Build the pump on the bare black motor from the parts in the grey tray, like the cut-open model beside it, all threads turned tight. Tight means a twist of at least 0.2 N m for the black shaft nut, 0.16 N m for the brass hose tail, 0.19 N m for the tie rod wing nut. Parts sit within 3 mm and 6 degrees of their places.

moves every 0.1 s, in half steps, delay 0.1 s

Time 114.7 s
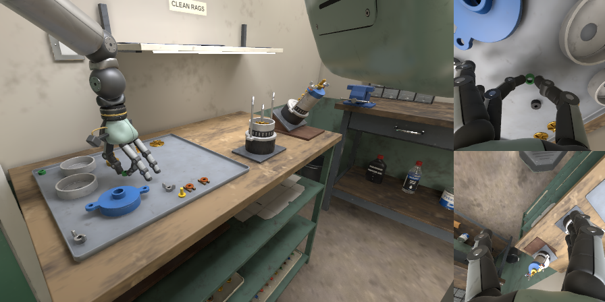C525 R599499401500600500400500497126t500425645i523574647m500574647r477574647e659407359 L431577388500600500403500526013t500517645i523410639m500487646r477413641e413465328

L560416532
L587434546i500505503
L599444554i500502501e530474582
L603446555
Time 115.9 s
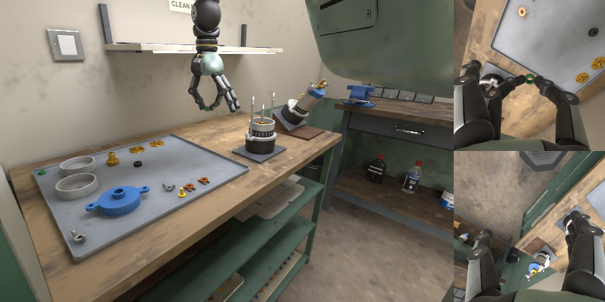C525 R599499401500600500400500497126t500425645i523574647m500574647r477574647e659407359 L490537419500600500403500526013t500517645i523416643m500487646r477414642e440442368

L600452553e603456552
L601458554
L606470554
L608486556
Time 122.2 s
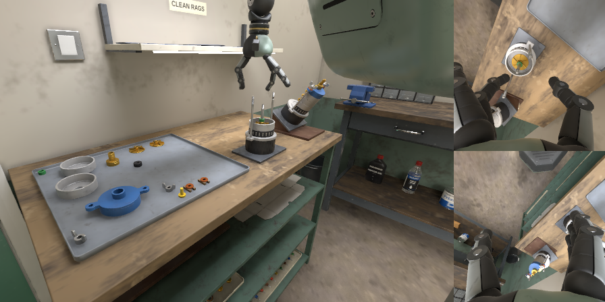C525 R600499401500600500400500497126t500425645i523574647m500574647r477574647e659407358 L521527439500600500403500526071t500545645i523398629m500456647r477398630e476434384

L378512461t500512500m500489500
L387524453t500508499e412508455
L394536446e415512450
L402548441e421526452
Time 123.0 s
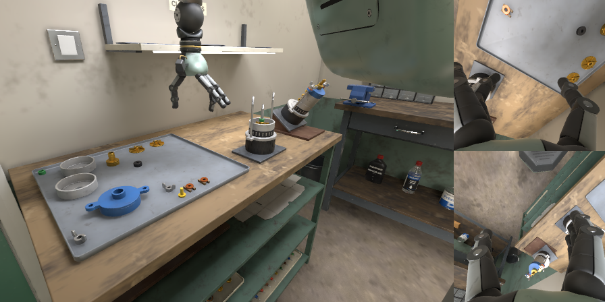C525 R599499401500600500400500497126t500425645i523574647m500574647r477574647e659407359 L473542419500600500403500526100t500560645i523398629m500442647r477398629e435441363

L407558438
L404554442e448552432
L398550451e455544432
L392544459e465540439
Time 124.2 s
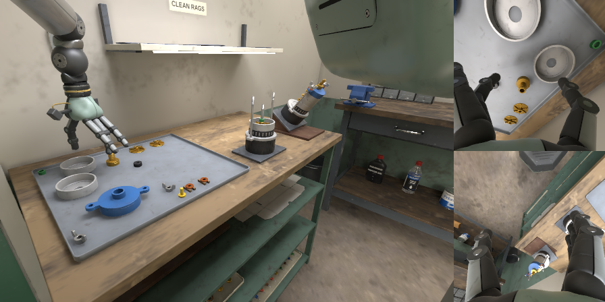C525 R599499401500600500400500497126t500425645i523574647m500574647r477574647e659407359 L400568400501600499403501525101t500560645i523398629m500442647r477398629e416462336

L466532500e513526526
L488520499e509518516
L500504497502500501500e501504508
hold
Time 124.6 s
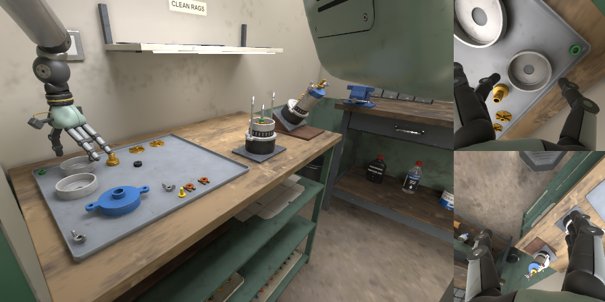C525 R599499401500600500400500497126t500425645i523574647m500574647r477574647e659408358 L390574401500600499403501526101t500560645i523398629m500442647r477398629e418467341

hold
hold
hold
L504498501
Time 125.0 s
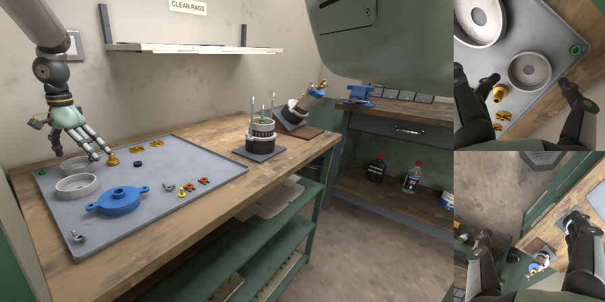C525 R599499401500600500400500497126t500425645i523574647m500574647r477574647e659407359 L390574401500600500403500526101t500560645i523398629m500442647r477398629e418466341

L506496499
hold
L504496498
hold
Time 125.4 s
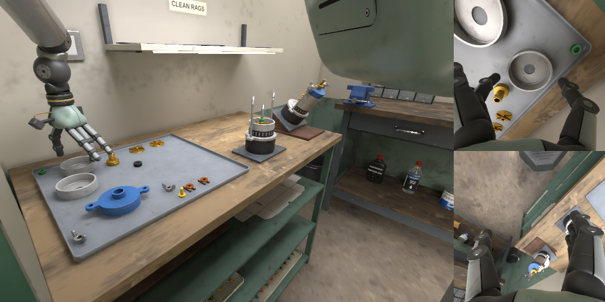C525 R599499401500600500400500497126t500425645i523574647m500574647r477574647e659407359 L390574401500600500403500526101t500560645i523398629m500442647r477398629e418466341

hold
L502518497
L502536497
L501536498
L501524498
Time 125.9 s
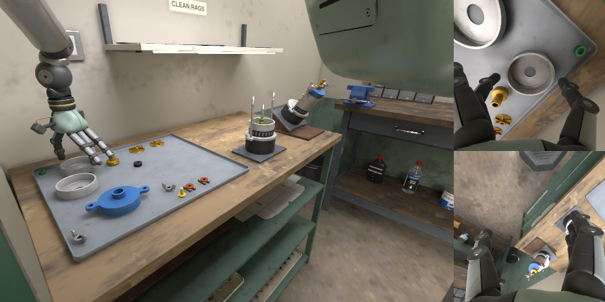C525 R599499401500600500400500497126t500425645i523574647m500574647r477574647e659407359 L390578401500600500403500526101t500560645i523398629m500442647r477398629e418468342

L502512497
hold
hold
hold
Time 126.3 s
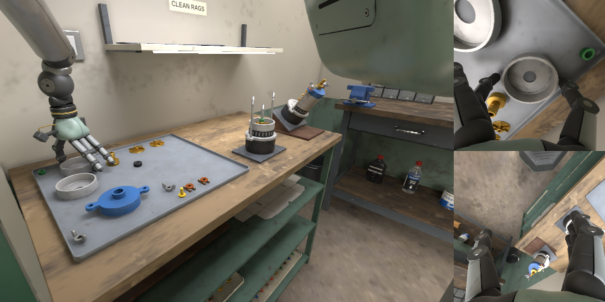C525 R599499401500600500400500497126t500425645i523574647m500574647r477574647e659407359 L390582401500600500403500526101t500560645i523398629m500442647r477398629e419470344

hold
Lt500496500m500503500
Lt500492500m500506500
Lt500489500m500509500
Lt500498500m500501500
Lt500498501i500502502m500506501r500502502
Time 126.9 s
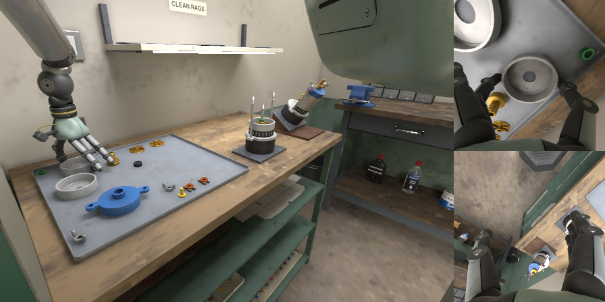C525 R599499401500600500400500497126t500425645i523574647m500574647r477574647e659407359 L390582401500600500403500526090t500554645i523398629m500447647r477398629e419470343

Lt500495501i500506505m500510501r500506505
Lt500492501m500514500
Lt500491500i500506505m500513499r500506505
Lt500490500i500506505r500506505
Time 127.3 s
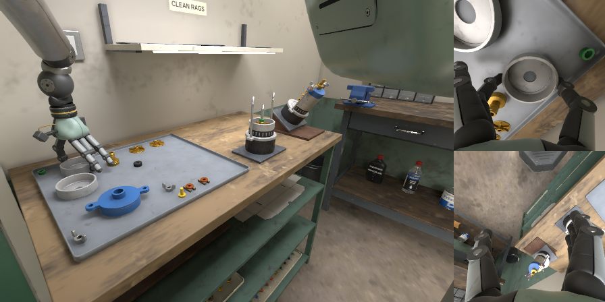C525 R599499401500600500400500497126t500425645i523574647m500574647r477574647e659407359 L390582401500600500403500526084t500553646i523403634m500451647r477403633e419470343

Li500506505m500513499r500507505
Li500507505r500507505
L504488498r500507504
L503470500r500507504
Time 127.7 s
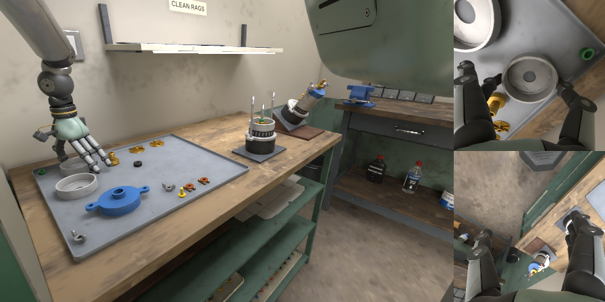C525 R599499401500600500400500497126t500425645i523574647m500574647r477574647e659407359 L390582401500600500403500526084t500552645i523409639m500451647r477410639e419470343

L513446499i500502501r500506504
L534422497i500502501r500506503
L563424493i500503501
L598452493i500504502r500502501
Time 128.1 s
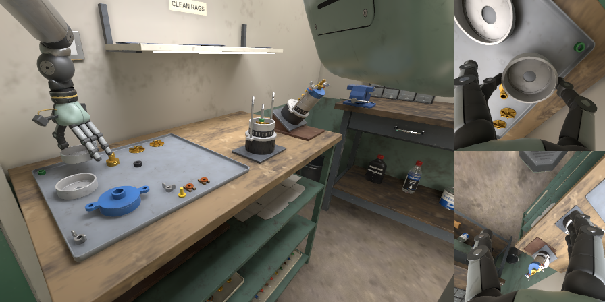C525 R599499401500600500400500497126t500425645i523574647m500574647r477574647e659407359 L395569401500600500403500525084t500552645i523413641m500451647r477417643e416465338

L621474494i500504502r500503501
L627482496i500505503r500503501
Re496500502 L626478501e504490512
L625474507e511488527
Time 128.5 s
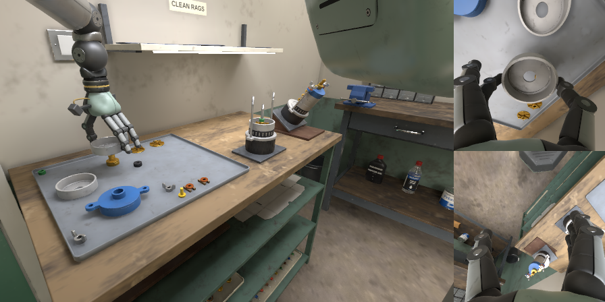C525 R599499401500600500400500497126t500425645i523574647m500574647r477574647e659407359 L420564400500600500403500525083t500552645i523417643m500451647r477421645e414463332

L619466515e519486543
L618460524
L614452533
L607448543e539466574
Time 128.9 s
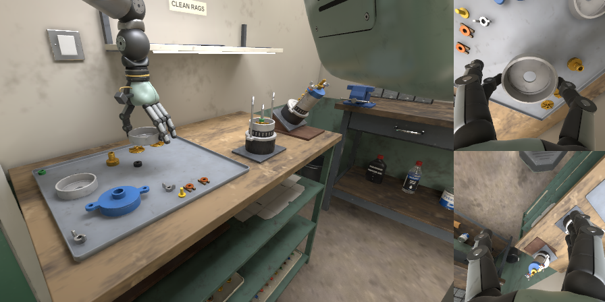C525 R599499401500600500400500497126t500425645i523574647m500574647r477574647e659408358 L446556404500600500403500525084t500552645i523419644m500451647r477422645e417459340

L599444550e554448584
L596438558e563446585
L594438558e567442576
L592438557e574446572
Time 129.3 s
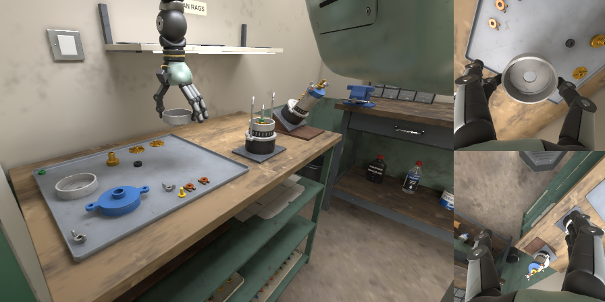C525 R599499401500600500400500497126t500425645i523574647m500574647r477574647e659407359 L468544416500600500403500526084t500552645i523419644m500451647r477422645e427450356

L592436557e581452569
L592438557e587448561
L598444556e594456558
L605452552e598472556
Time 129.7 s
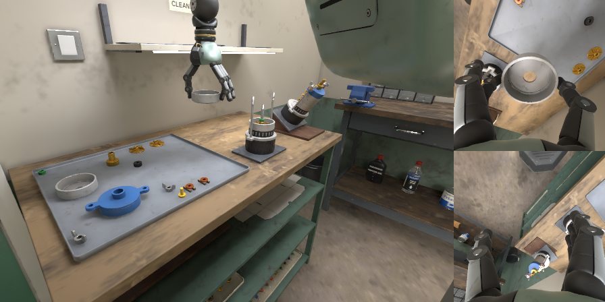C525 R599499401500600500400500497126t500425645i523574647m500574647r477574647e659407359 L488531428500600500403500526084t500552645i523419644m500451647r477422645e444438370

L609468542e604474551
L614482536e607482546
L618490531e608500544
L621496529e612510539
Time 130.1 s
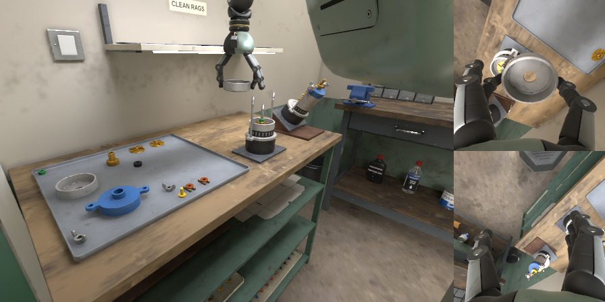C525 R599499401500600500400500497126t500425645i523574647m500574647r477574647e659407358 L513525438500600499403500526084t500552645i523419644m500451647r477422645e466432380

L602516522
L569546514
L534572504
L510584500
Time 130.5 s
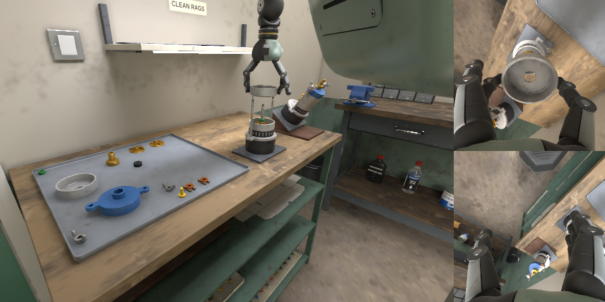C525 R600499401500600500400500497126t500425645i523574647m500574647r477574647e659407358 L533532442500600499403500526084t500552645i523419644m500451647r477422645e486436387

L497580498
L495570497
L498546496
L501518496
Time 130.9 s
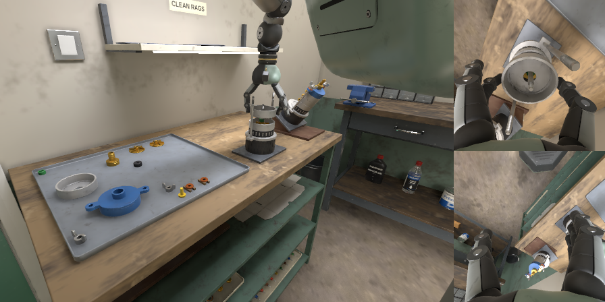C525 R599499401500600500400500497126t500425645i523574647m500574647r477574647e659407358 L533549442500600499403501526084t500552645i523419644m500451647r477422645e488447390

hold
hold
hold
L497498498
hold
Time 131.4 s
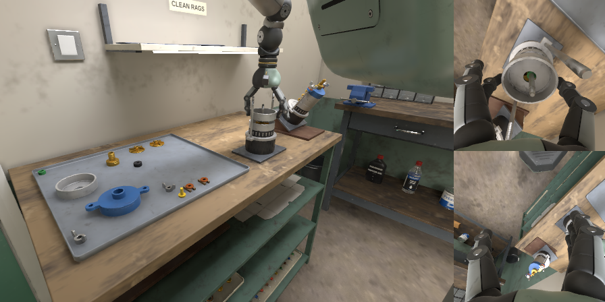C525 R599499401500600500400500497126t500425645i523574647m500574647r477574647e659407358 L534550442501600500403501526084t500552645i523419644m500451647r477422645e488449390

L495498497
L493498495
hold
hold
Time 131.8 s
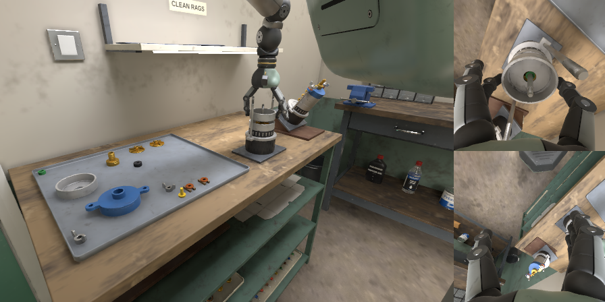C525 R599499401500600500400500497126t500425645i523574647m500574647r477574647e659407358 L533550442500600500403501526084t500552645i523419644m500451647r477422645e487449390

hold
L500504497
L500510497
L498512499
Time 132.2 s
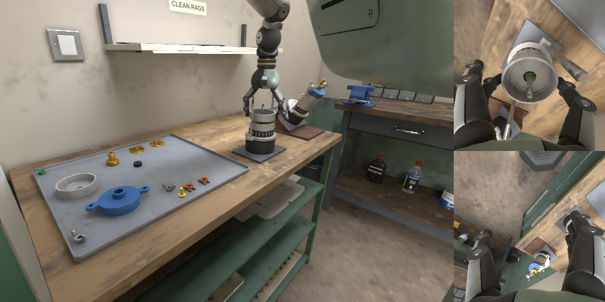C525 R599499401500600500400500497126t500425645i523574647m500574647r477574647e659407358 L533551442501600500403501526084t500552645i523419644m500451647r477422645e487449390

L498510499
hold
hold
L500498497
hold
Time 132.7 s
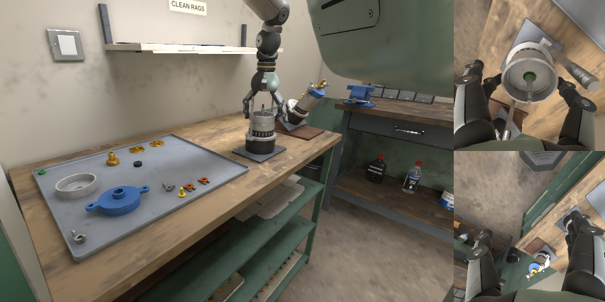C525 R599499401500600500400500497126t500425645i523574647m500574647r477574647e659407358 L533553442500600500403500526083t500552645i523419644m500451647r477422645e488451390

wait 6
Lm500513500
Lt500496500m500506500
Lt500501500m500500501
Lm500499500
Lt500501500
Lm500499500
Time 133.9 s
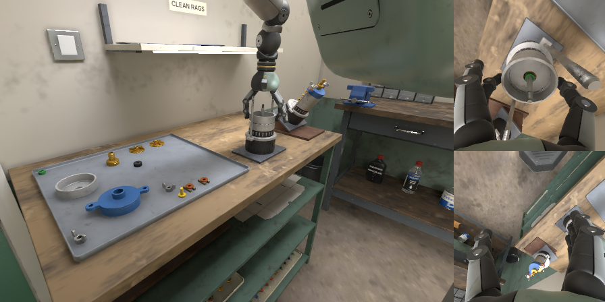C525 R599499401500600500400500497126t500425645i523574647m500574647r477574647e659407358 L533553442500600500403500526087t500553645i523419644m500449647r477422645e488451390

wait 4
Lm500501500
L500498497
hold
hold
L501496496t500502501m500499500
L501490496
L498466496
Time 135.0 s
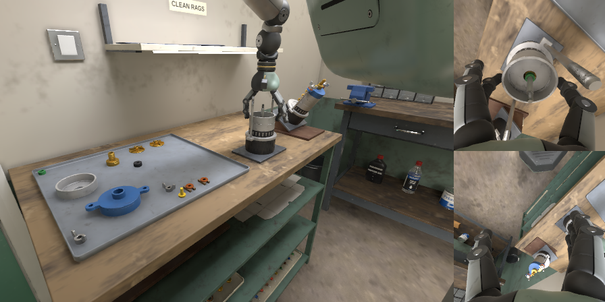C525 R599499401500600500400500497126t500425645i523574647m500574647r477574647e659407358 L533553442501600500403501526088t500554645i523419644m500449647r477422645e488451390

L497440498t500502500i500495497m500497500r500494497
L498424496t500504500i500488493m500494500r500485492
L500416497t500505499i500484489r500483490
L500414497i500484489m500496499r500484490
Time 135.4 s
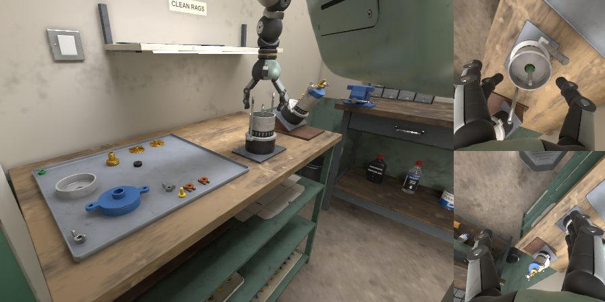C525 R599499401500600500400500497126t500425645i523574647m500574647r477574647e659407358 L533542442501600500403501526093t500557646i523415642m500446647r477417642e486444389

L498416499r500489491e511450488
L498426499t500501499i500493494r500492494e518446485
L500440497t500499500i500497497m500499500e519456487
L498464496t500499500i500498498r500496496
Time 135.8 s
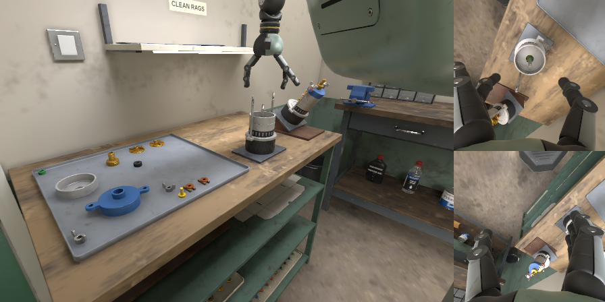C525 R599499401500600500400500497126t500425645i523574647m500574647r477574647e659407358 L533524442501600500403501526101t500561645i523399631m500442646r477401632e487433386

Li500497498
L497500498
Li500497497r500496496
Lr500496496
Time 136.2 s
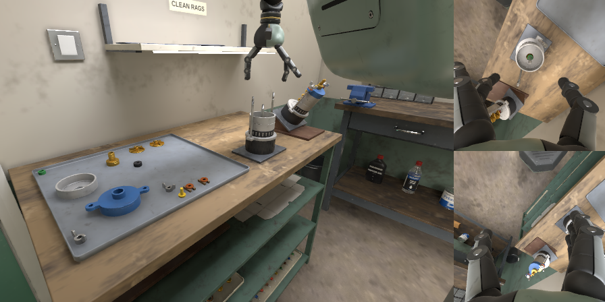C525 R599499401500600500400500497126t500425645i523574647m500574647r477574647e659407358 L533520442501600500403501526101t500560645i523399631m500441647r477401632e488429385

hold
Lt500501500m500499500
Lt500505501m500495501
Lt500510501m500490501
Lt500510501m500487500
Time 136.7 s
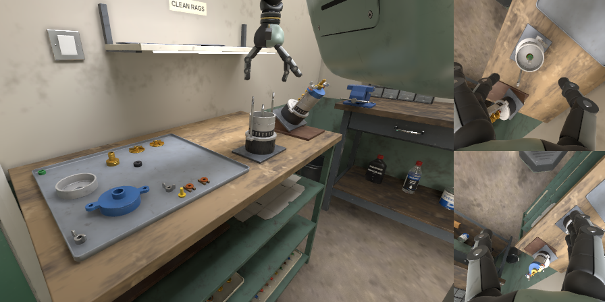C525 R599499401500600500400500497126t500425645i523574647m500574647r477574647e659407358 L533520442500600500403501526104t500562645i523398629m500440647r477401632e488429385

Lt500510499m500490499
Lt500507499
hold
Lm500499500
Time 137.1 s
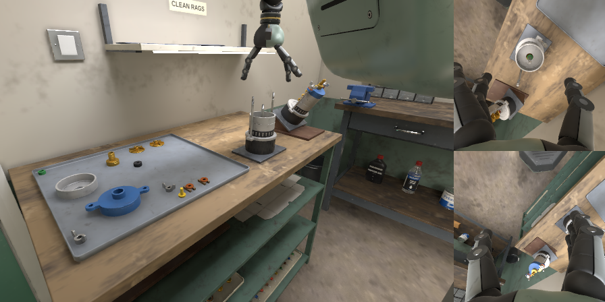C525 R599499401500600500400500497126t500425645i523574647m500574647r477574647e659407358 L533520442501600500403501526126t500573645i523398629m500427647r477401632e488430385

hold
L490498498t500496500m500504500r500497497
L471498497503500500500t500492500m500508500
L441498498506498499500t500490500m500511500
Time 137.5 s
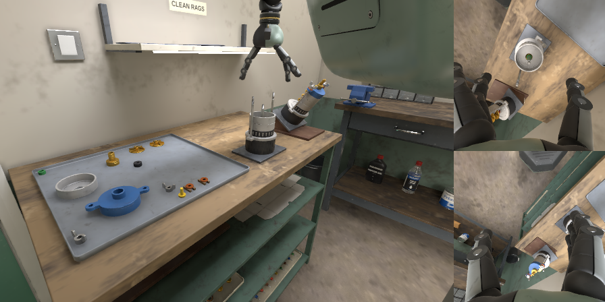C525 R599499401500600500400500497126t500425645i523574647m500574647r477574647e659407358 L532520442500600500403500526126t500573645i523398629m500429647r477401632e487429385

L407498496509498497500t500489500m500511500
L384502495511498495500t500491500m500511500
L374506495512498496500t500492500m500511500e397500462
L378522493514496498500t500494500m500511500e401510457
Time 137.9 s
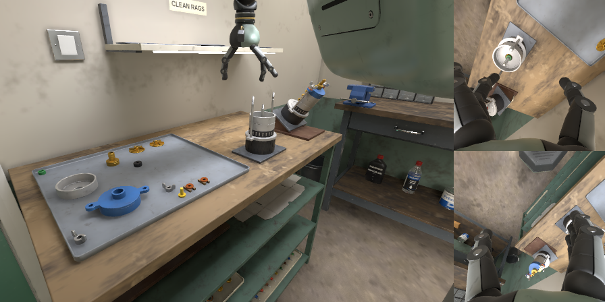C525 R599499401500600500400500497126t500425645i523574647m500574647r477574647e659407358 L511521443503600507403501524102t500562646i523397629m500442647r477401633e469429380

L392546488515496496500t500494499m500511500e402528456
L409574483516496494500t500494499m500512496e409546459
L427592478518498495500t500493499m500512492e417564462
L435604474518498495500t500492500m500511488e419580458
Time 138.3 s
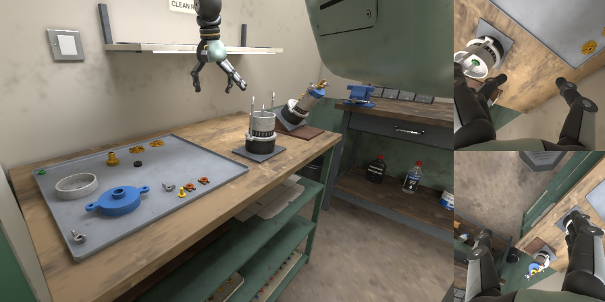C525 R599499401500600500400500497126t500425645i523574647m500574647r477574647e659407358 L488533441506598519402502522081t500555645i523397629m500456645r477401633e447434371

L441606476519496494500t500491499m500510487e428594457
L438604476519496494500t500490496m500510491e435586450
L432602479518496495500t500490493m500510495e446576448
L424594486519496494500t500491490m500510499e451574444
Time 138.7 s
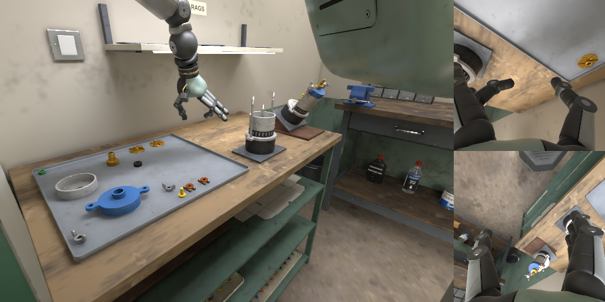C525 R599499401500600500400500497126t500425645i523574647m500574647r477574647e659407358 L474556437509594532402503519058t500545643i523397629m500470631r477401633e431452361

L412576500519496494500t500491487m500505499
L397560511519496494500t500490490m500505500
L392544522519498494500t500491494
L394530533515498496500t500492497
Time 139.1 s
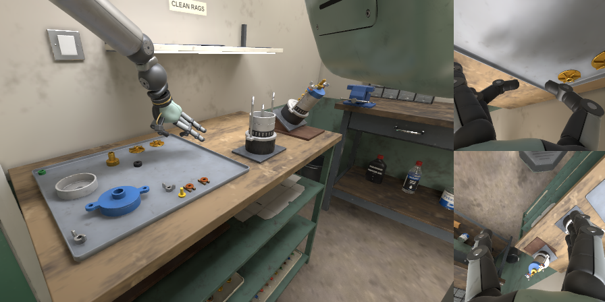C525 R599499401500600500400500497126t500425645i523574647m500574647r477574647e659407358 L454573438512589544402505517038t500533630i523397629m500477631r477401633e422465349

L404516550509498497500t500493500
L429506553t500494500m500501500
L454504541t500497500m500502499
L475504522t500497499i500503503m500505498r500498498
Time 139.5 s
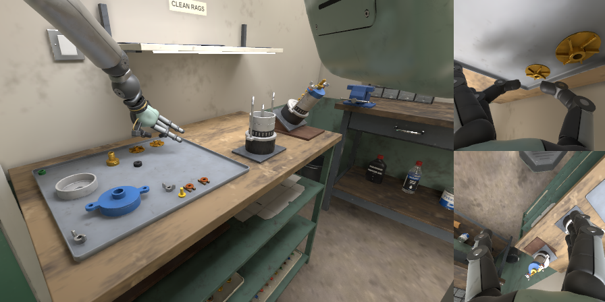C525 R599499401500600500400500497126t500425645i523574647m500574647r477574647e659407359 L434576449514586549402506516029t500525629i523397629m500479631r477401633e422470349

L490500508502500501500t500499500i500499500m500501500r500496496
Li500500501m500501500r500496496
Lt500498500i500499499m500497501
hold
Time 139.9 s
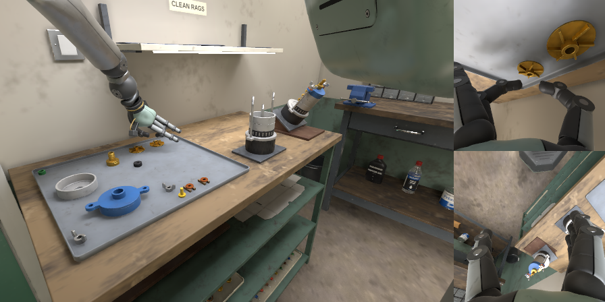C525 R599499401500600500400500497126t500425645i523574647m500574647r477574647e659407358 L432577451514586550402506517025t500524629i523398630m500481630r477402633e424471352

hold
Lt500499500
L506498499
hold
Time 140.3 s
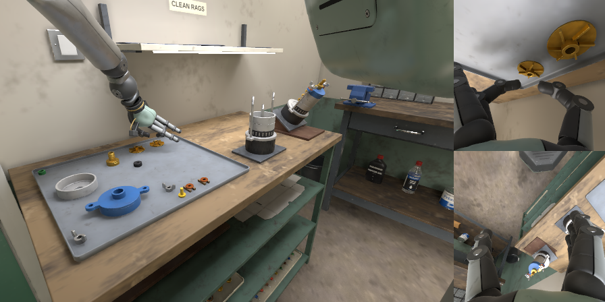C525 R599499401500600500400500497126t500425645i523574647m500574647r477574647e659407359 L432577451514586550402506516026t500522629i523397629m500479630r477402633e424471352

L506496499
hold
hold
L502508504
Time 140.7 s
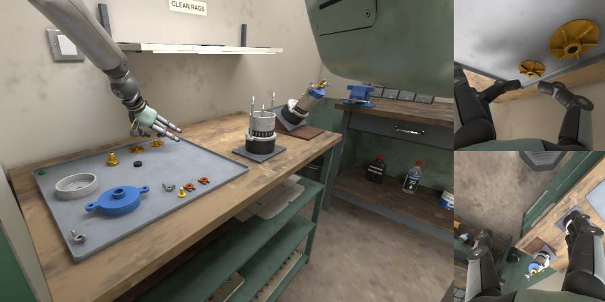C525 R599499401500600500400500497126t500425645i523574647m500574647r477574647e659407359 L433577451514586550402506516026t500522629i523397629m500479630r477402633e424471352

L504520512
L506526519e526520536
L507524522e529516535
L505520513e522520528
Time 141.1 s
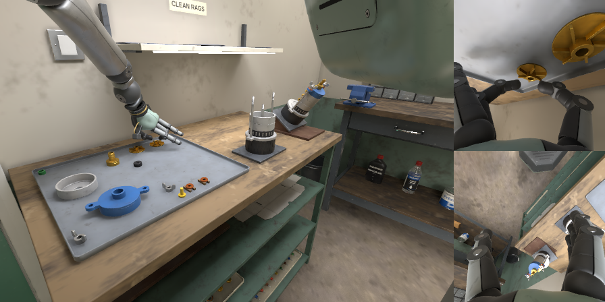C525 R599499401500600500400500497126t500425645i523574647m500574647r477574647e659407359 L433582455514586550402506517026t500522629i523397629m500479630r477402633e427474356

L502516504
hold
hold
hold
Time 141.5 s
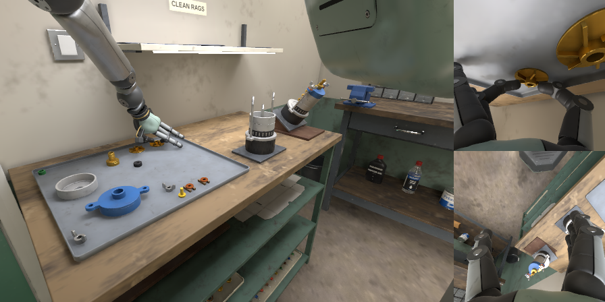C525 R599499401500600500400500497126t500425645i523574647m500574647r477574647e659407358 L434585456514586550402506517026t500522629i523397629m500479630r477402633e430476359

hold
hold
hold
hold
L501496496
